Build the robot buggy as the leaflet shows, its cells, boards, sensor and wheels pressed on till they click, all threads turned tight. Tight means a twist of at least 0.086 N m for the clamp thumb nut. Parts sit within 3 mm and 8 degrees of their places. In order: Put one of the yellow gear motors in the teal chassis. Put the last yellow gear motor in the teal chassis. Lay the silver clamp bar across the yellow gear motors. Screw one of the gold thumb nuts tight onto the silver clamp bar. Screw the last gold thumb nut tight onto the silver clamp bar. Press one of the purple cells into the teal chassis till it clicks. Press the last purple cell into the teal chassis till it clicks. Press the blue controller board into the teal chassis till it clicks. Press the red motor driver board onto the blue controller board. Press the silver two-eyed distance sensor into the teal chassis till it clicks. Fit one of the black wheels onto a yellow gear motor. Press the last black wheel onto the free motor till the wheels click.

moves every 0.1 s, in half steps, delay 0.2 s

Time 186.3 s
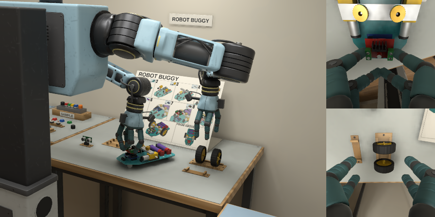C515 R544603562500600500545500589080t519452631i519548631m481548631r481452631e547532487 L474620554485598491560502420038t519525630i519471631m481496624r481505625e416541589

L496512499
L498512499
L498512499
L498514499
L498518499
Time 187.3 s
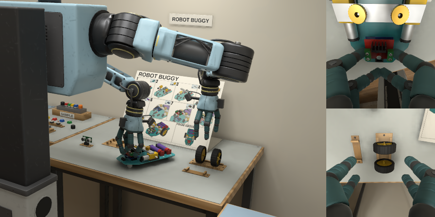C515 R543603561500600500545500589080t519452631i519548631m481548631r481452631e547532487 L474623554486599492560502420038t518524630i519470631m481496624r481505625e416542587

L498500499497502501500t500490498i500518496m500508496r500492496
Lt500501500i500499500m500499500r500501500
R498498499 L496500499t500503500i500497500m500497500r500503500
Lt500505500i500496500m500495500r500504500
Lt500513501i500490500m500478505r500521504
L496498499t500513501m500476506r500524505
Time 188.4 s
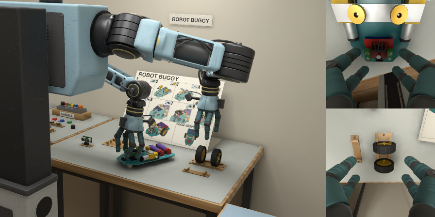C515 R544603562500600500545500589080t519452631i519548631m481548631r481452631e547532487 L474622554485599491559502420063t518538631i519459631m481470630r481530631e416542588

L442462545500488500500
L419472565500480500500
L401484578501474498500
L394492587501470498500
L389498587501468498500
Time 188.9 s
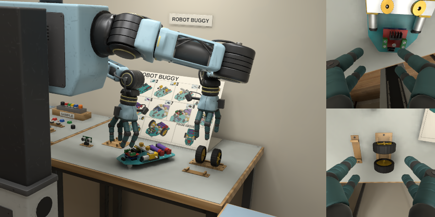C515 R544603562500600500545500589080t519452631i519548631m481548631r481452631e547532487 L467614561486599491564501423056t518536631i519463631m481464631r481535631e407537596

L389500587500466500500
L390502585500466500500
L392502586500468500500
L397508581501470498500
L408516574503476499500e405488496
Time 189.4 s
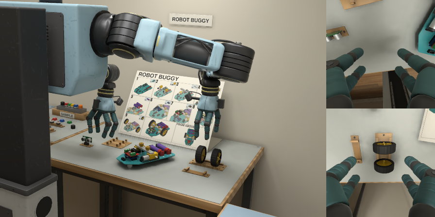C515 R544603562500600500545500589080t519452631i519548631m481548631r481452631e547532487 L445613579491599488580500440056t518536631i519463631m481464631r481535631e381533606

L429530555502482501500e435492495
L451536537502488501500e462500495
L473528519e485508495
L487516509
hold
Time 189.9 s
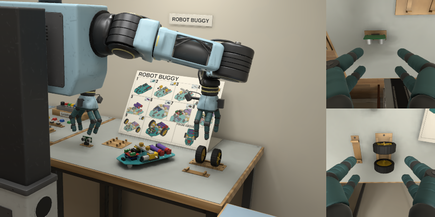C515 R543603562500600500545500589080t519452631i519548631m481548631r481452631e547532487 L428617593494599487589499454056t518536631i519464631m481464631r481535631e362531606

hold
hold
L498510499500498500500
L499522497
L499532497
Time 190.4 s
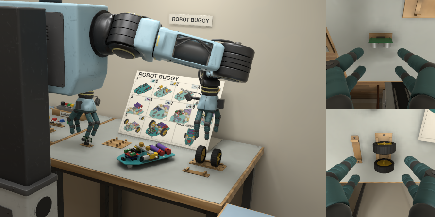C515 R544603562500600500545500589080t519452631i519548631m481548631r481452631e547532487 L427619594494599488589500455056t518536631i519464631m481464631r481535631e361532605

L499536497
L498532499
L496524499
L496514499
hold
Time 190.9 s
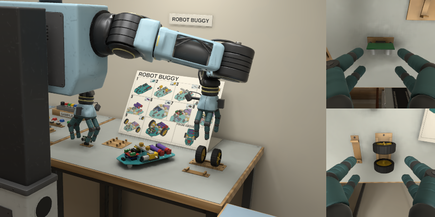C515 R544603562500600500545500589080t519452631i519548631m481548631r481452631e547532487 L427625594494599487590500456056t518536631i519464631m481464631r481535631e363535605

hold
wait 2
Lt500488500i500512500m500512500r500488500
hold
Lt500488500i500512500m500512500r500488500
Li500513499m500512500r500488500
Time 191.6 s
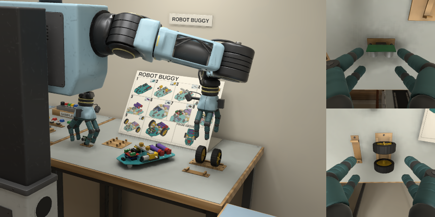C515 R544603562500600500545500589080t519452631i519548631m481548631r481452631e547532487 L427627594494599487590500456052t518534631i519465631m481465631r481534631e363536605

Lt500495499i500508498m500506499r500494499
L498500499t500485495i500524492m500519493r500481493
Lt500475490i500537482m500530484r500470484
Lt500472488i500542478m500531482r500469482
L498494499t501471487i500544476m500523486r500478486
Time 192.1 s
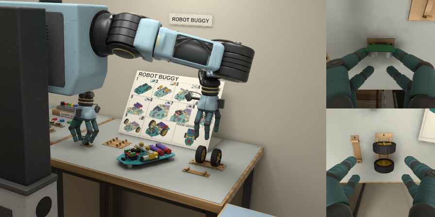C515 R544603562500600500545500589080t519452631i519548631m481548631r481452631e547532487 L427627594494599487590500456036t518526631i519473632m481482630r481517630e363536605

L498484499i500545476m500519488r500481488
L502468494500502500500
L508454488t500472488
L526448470500508500500
L549452444500516500500
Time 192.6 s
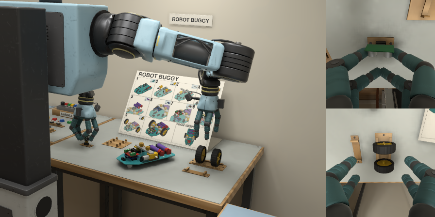C515 R544603562500600500545500589080t519452631i519548631m481548631r481452631e547532487 L427625594494599487590500455034t519524630i519473632m481495625r481505625e362535605

L570464421500524500500
L581480406500528500500
L587490401500532500500e614512496
L588496399500532500500
L589498400498534499500
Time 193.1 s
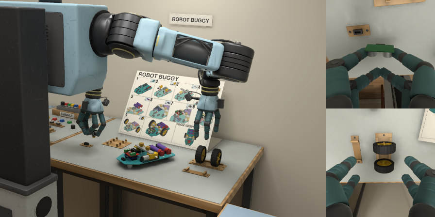C515 R544603562500600500545500589080t519452631i519548631m481548631r481452631e547532487 L437617583492599489584500445034t519524630i519473632m481495625r481505625e372534606

L588498399498532499500
L584500403499530497500
L579502407499526497500
L567506420501522498500
L553512437501516498500
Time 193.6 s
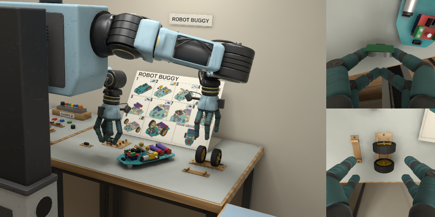C515 R544603562500600500545500589080t519452631i519548631m481548631r481452631e547532487 L456616562489599490569500427034t519524630i519473632m481495625r481505625e397537601

L534514458
L518510476
hold
hold
hold
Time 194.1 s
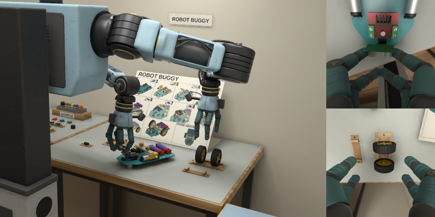C515 R544603562500600500545500589080t519452631i519548631m481548631r481452631e547532487 L467618550488599492560500420034t519524630i519473632m481495625r481505625e411541593

Li501545475
L498500499500502500500i501545475
L499504497506502506500i501545475
L499510496513504512500i501545475
L500512494513502512500i502545475
L499514496i502545475
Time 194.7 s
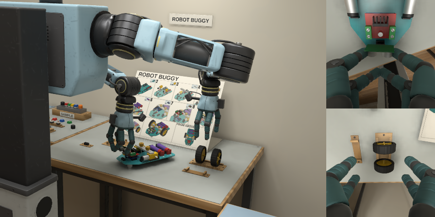C515 R544603562500600500545500589080t519452631i519548631m481548631r481452631e547532487 L467619550488599492560501420034t519524630i519473632m481495625r481505625e412541592

L498514499i502545475
L496512499i502545475
L496512501i502545475
L498510499i502545475
L498512499i502545475
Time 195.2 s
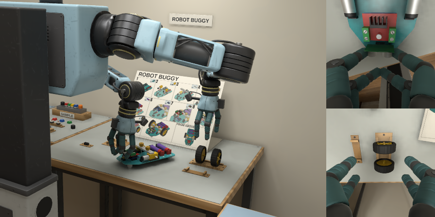C515 R544603562500600500545500589080t519452631i519548631m481548631r481452631e547532487 L468622549482598498559509420034t519524630i519473632m481495625r481505625e416542588

L498510499t499472489i502545475
L498510499i502545475
Li502545475
L498508499499502502500i502545475
Li502545475
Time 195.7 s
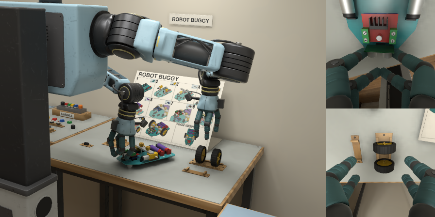C515 R544603561500600500545500589080t519452631i519548631m481548631r481452631e547532487 L467623549483598498559509420034t518523630i519473632m481495625r481505625e416542588

Li502545475
Li502545475
L496508499i502545475
L496510499i502545475
L496512499t501473489i502545475
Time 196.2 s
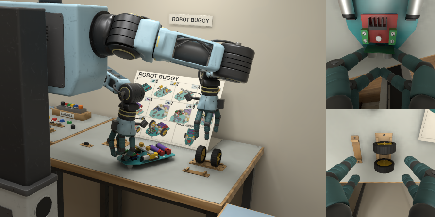C515 R544603562500600500545500589080t519452631i519548631m481548631r481452631e547532487 L468623549482598499558509419034t518523630i519473632m481495625r481505625e416542588

L498514499i502545475
Li502545475
Lt500474490i502545475
L496512501i502545475
Li502545475
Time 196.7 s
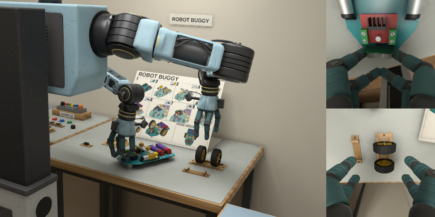C515 R544603561500600500545500589080t519452631i519548631m481548631r481452631e547532487 L468624549483598499558509419034t518523630i519472632m481495625r481505625e416543588

Li502545475
Li502543476
Li502541477
Li502541477
Li502541477
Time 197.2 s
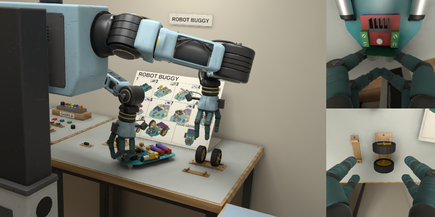C515 R544603562500600500545500589080t519452631i519548631m481548631r481452631e547532487 L467625550482598498558509419028t518521630i519476630m481495625r481505625e416543587

L497498497i502541477
Li502541477
Li502541477
Li502541477
Li502541477
Li502541477
R496498499500504500500 Lt500481494i502533485m500515492r500485492
R496502501500520500500 Lt500493499i501512497m500505498r500495498
R492504504500542500500 Lt500501500i500499500m500499500r500501500
R490508505500568500500 Lt500503500i500497500m500497500r500503500
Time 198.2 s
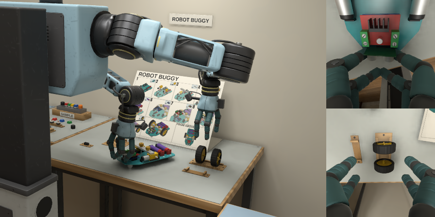C515 R544603562500600500546500589080t519452631i519548631m481548631r481452631e547532487 L467625549482598498558509419029t518522630i519476630m481494625r481505625e416543587

R487510507500590500500 Lt500504500i500496500m500496500r500505500
R487510509501604498500 Lt500513500i500487500m500480504r500521504
R487510509501610498500 L498498499t500513500m500477505r500523505
R487508507500610500500 L498490499t500507500i500494500m500479504r500521504
R487508507500610500500e498504512 L498482499m500487502r500513502
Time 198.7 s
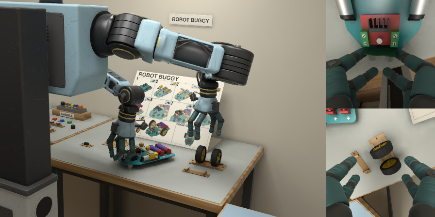C515 R542605563500600500586500551080t519452631i519548631m481548631r481452631e547534488 L467625549482598498558509419047t518531631i519468631m481484627r481516627e416543587

R487508507500612500500 L496472499i500502500m500493501r500508501
R487508507500612500500 L496464499m500496501
R488508505500612500500 L496448501
R490508505500612500500 L492432504
R490508505500612500500 L480414519m500499500
